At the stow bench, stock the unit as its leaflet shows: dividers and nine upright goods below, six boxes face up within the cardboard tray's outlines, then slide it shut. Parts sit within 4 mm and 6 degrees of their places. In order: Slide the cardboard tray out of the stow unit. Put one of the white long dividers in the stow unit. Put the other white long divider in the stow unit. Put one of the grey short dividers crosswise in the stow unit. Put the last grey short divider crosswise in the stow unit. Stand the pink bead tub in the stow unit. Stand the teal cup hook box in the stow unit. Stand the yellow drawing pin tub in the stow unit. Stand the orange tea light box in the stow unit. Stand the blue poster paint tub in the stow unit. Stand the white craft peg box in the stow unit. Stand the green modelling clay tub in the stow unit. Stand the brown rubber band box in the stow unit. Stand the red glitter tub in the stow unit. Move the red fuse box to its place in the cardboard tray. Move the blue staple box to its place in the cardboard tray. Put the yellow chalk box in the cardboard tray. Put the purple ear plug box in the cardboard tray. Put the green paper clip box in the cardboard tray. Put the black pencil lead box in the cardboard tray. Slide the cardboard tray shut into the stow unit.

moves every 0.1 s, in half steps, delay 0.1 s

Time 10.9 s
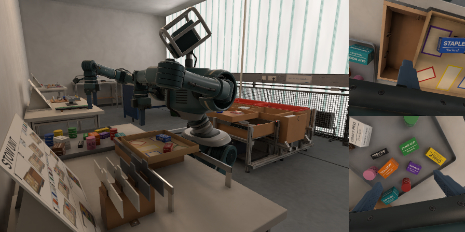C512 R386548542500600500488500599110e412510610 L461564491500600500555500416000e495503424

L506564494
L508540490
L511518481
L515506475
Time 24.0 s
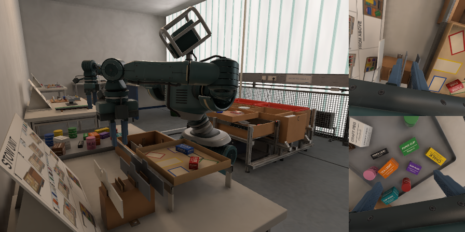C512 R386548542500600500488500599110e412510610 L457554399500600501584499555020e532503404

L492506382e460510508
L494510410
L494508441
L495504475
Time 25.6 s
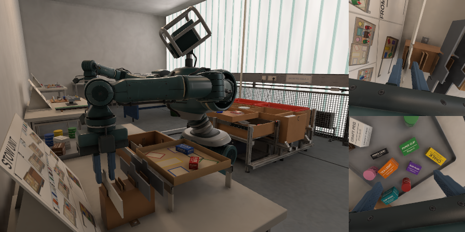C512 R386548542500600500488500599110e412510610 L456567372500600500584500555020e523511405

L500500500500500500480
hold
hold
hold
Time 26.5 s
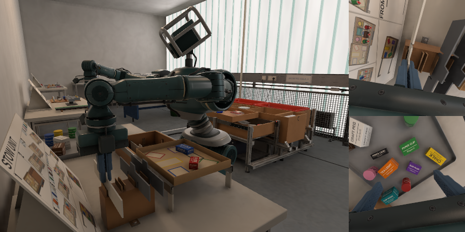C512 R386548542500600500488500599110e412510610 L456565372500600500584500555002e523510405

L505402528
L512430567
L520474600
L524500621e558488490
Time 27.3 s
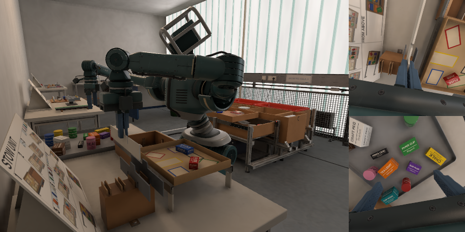C512 R386548542500600500488500599110e412510610 L461548404500600499584501555002e536500404

L523506630
L523504630
L523504630e476476511
L521506631
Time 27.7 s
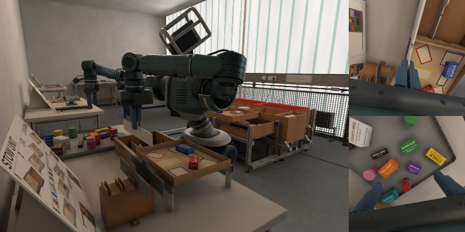C512 R386548542500600500488500599110e412510610 L466549431500600499584501555002e536499405

L522506632
L522508632
L523512630
L521530624
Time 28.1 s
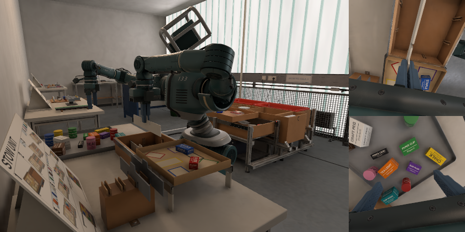C512 R386548542500600500488500599110e412510610 L470550458500600499584501554002e527493409

L519548613502500499500e420486542
L513550588
L510542561
L505526533
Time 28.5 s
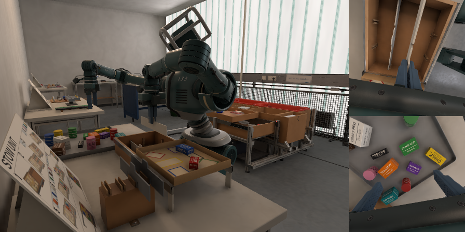C512 R386548542500600500488500599110e412510610 L474558480500600499584500554002e512490417

hold
hold
hold
L498512501507500503500
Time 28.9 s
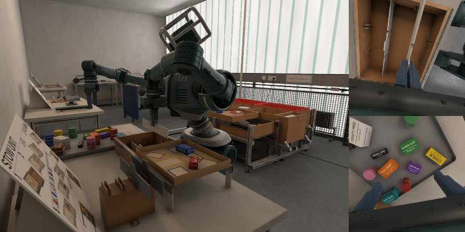C512 R386548542500600500488500599110e412510610 L475561484500600500584500554002e508491419

L498524501511500505500
L499530498512500507500
L501528497509500506500
L501524497
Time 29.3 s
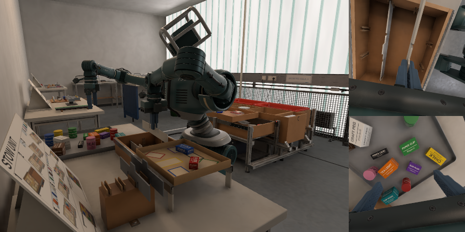C512 R386548542500600500488500599110e412510610 L475566484497600507584499554002e510494416

L502520499
L502516499
L502512496497500499500
L501510497495500496500
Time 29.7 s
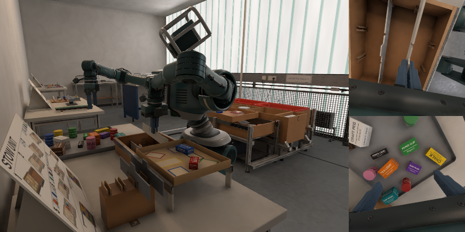C512 R386548542500600500488500599110e412510610 L475570484496600508584499554002e510497414

L500510500492500496500
L499512503492500496500
L499514503495500496500
L499520503495500496500
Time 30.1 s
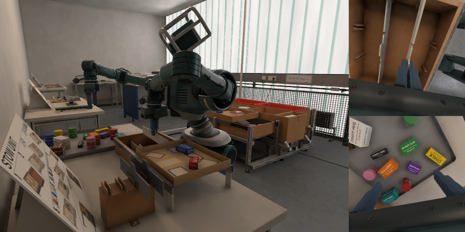C512 R386548542500600500488500599110e412510610 L475572484499600503584500554002e507497416

L498526501
L498532501
L498536501
L500538500
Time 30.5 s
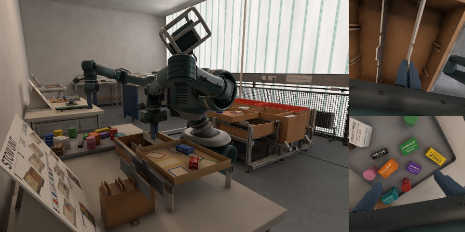C512 R386548542500600500488500599110e412510610 L475578484500600501584499554002e504499418

L499538498e489514505
L499532498
L497526499
L497518499
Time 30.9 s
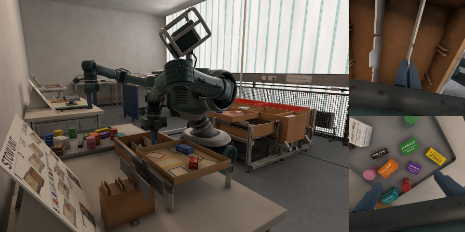C512 R386548542500600500488500599110e412510610 L475585484500600501584499554002e502503418

L499514498
hold
hold
hold
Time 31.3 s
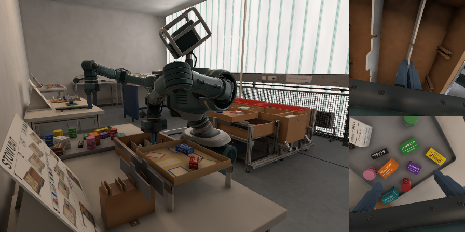C512 R386548542500600500488500599110e412510610 L475587484500600501584499554002e501505419

L500500500
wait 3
L500500500500500500510
hold
hold
L500500500
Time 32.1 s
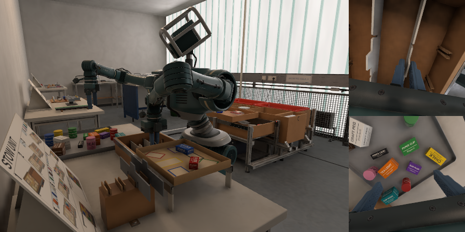C512 R386548542500600500488500599110e412510610 L475587484500600501584499554012e501505419

L500488500
L500460500
L500428493
L501398480
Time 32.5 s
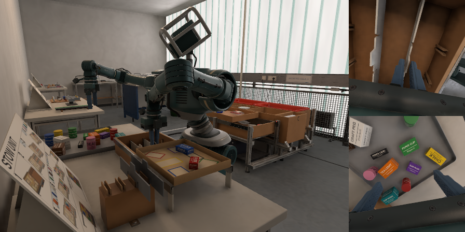C512 R386548542500600500488500599110e412510610 L475582484500600501584499554012e502503418

L502396453500500500503
L504424410
L505458376499500498504e616504446
L504474360e618512454
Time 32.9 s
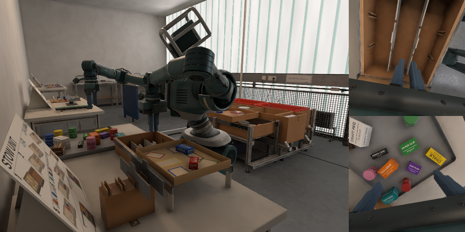C512 R386548542500600500488500599110e412510610 L476564471500600501584500554012e516495412

L504476360499500498506
L506476359
L505478357
L505478357497500499500
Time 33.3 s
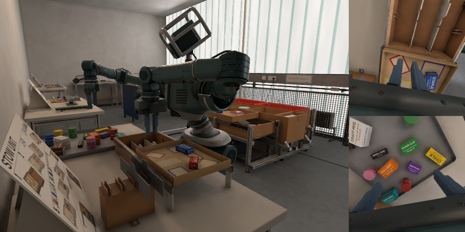C512 R386548542500600500488500599110e412510610 L477558442500600501584499554018e539499404

L505480357497500499503e557512495
L505480357
L505484357
L505494357
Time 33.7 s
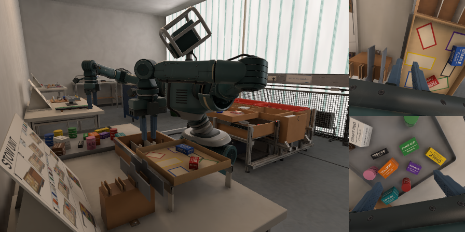C512 R386548542500600500488500599110e412510610 L478554413500600501584499554021e551502403

L504504370498500501500
L504510398
L502510431
L501508466
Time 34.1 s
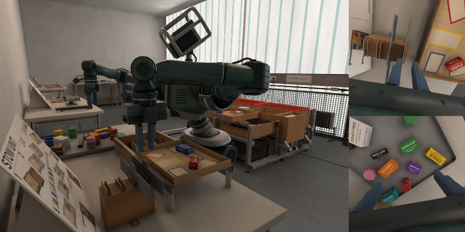C512 R386548542500600500488500599110e412510610 L479554389500600501584500554021e553505402

L499504488
hold
hold
L498518501
L497536502
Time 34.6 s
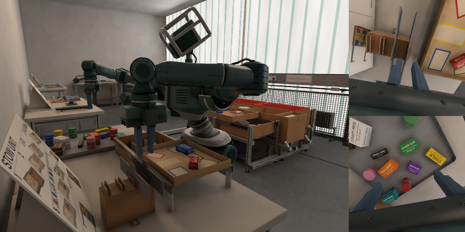C512 R386548542500600500488500599110e412510610 L479555386500600500584500554021e552506402

L498546501e499508498
L500544500
L500536500
L500528500
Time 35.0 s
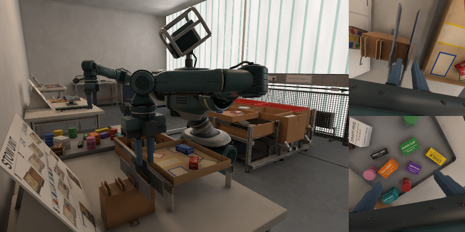C512 R386548542500600500488500599110e412510610 L478563387500600500584500554021e552507402

L499516498
hold
hold
L500498500500500500479
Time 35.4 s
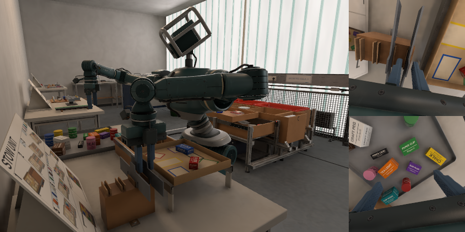C512 R386548542500600500488500599110e412510610 L478567387500600500584500554021e552509402

hold
hold
hold
hold
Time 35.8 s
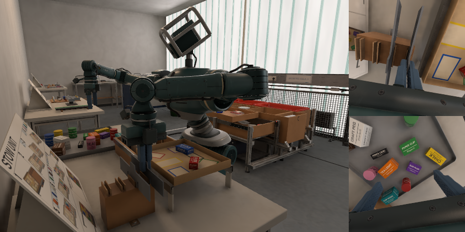C512 R386548542500600500488500599110e412510610 L478567387500600500584500554003e552509402

hold
L500472500
L499442503
L499410513500494500500
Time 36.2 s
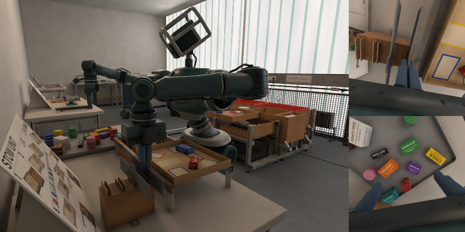C512 R386548542500600500488500599110e412510610 L478565387500600500584500554002e552508402

L497402531500484500500
L489430570500464500500e496466508
L484476608501446497500e490472507
L479502630501436497500e482478505
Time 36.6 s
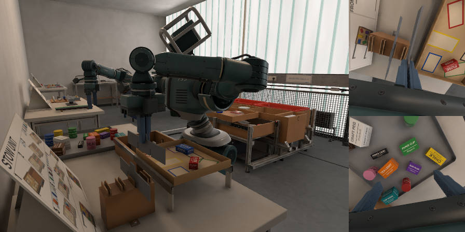C512 R386548542500600500488500599110e412510610 L477548394499600500576501565002e551502403

L479506633502434499500e473478506
L480506634501432502500e465472509
L480506632503432501500
L479506633503432501500
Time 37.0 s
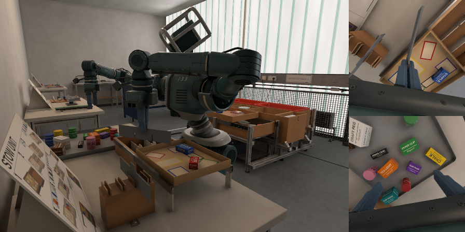C512 R386548542500600500488500599110e412510610 L473548421500600499539501592002e546497405

L479506633502432499500
L480506634500432500500
L480504634501432502500e420452542
L479506633503434501500e417450552
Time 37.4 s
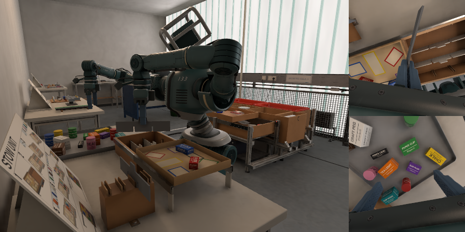C512 R386548542500600500488500599110e412510610 L469549448500600499491501600002e532489409

L479512630503438501500e412456562
L480532624503452501500e410470566
L481548614501468502500
L486550587
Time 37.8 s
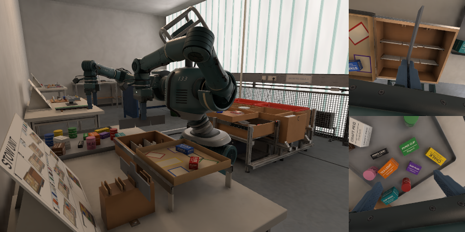C512 R386548542500600500488500599110e412510610 L465552475500600499451501587002e514480421

L489540558
L493522529503498501500
L497508509
hold
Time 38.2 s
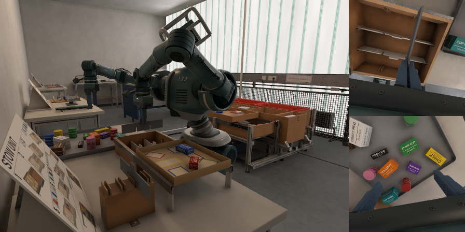C512 R386548542500600500488500599110e412510610 L462560488500600500445500584002e503480430

hold
L498514501496502505500
L499530503492502510500
L499534503492500510500
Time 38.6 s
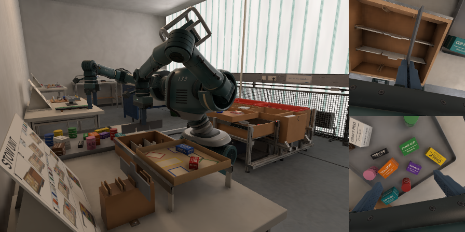C512 R386548542500600500488500599110e412510610 L462561488499600499445500584002e502480430

L501530502494500509500
L501526502
L502522499
L501514502502500499500
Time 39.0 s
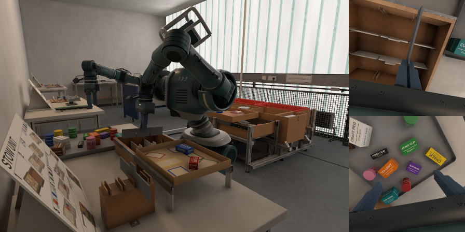C512 R386548542500600500488500599110e412510610 L462568489493600495446500584002e500480433

L504510502502500496500
L503510501504498495500
L500510500503500493500
L497510499504500492500
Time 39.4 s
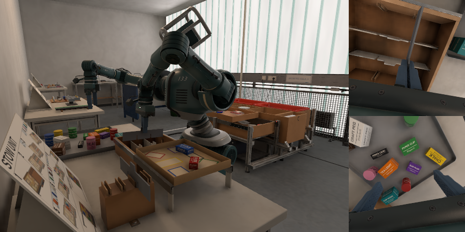C512 R386548542500600500488500599110e412510610 L463571489495600496446500584002e499482432

L497512499
L498518497504500495500
L499524498
L499532498
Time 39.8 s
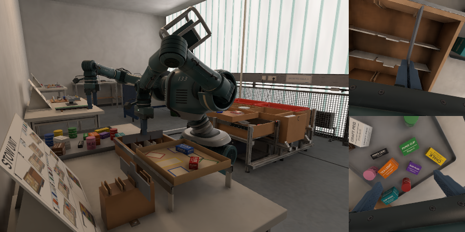C512 R386548542500600500488500599110e412510610 L462574489499600499446500584002e497485431

L498536501
L498538501
L500538500
L500532500
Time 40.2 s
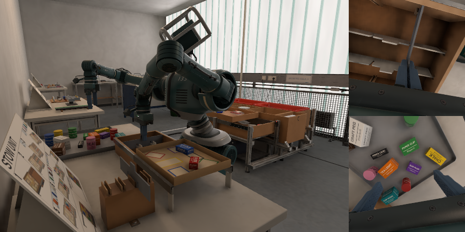C512 R386548542500600500488500599110e412510610 L462581489500600499446501584002e494489432

L500526500
L500518500
L500512500
L500506500
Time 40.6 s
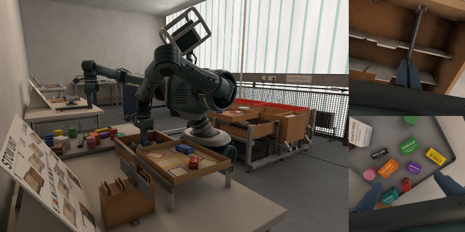C512 R386548542500600500488500599110e412510610 L462586489500600499446500584002e492492432

hold
hold
L500502500500500500510
hold
hold
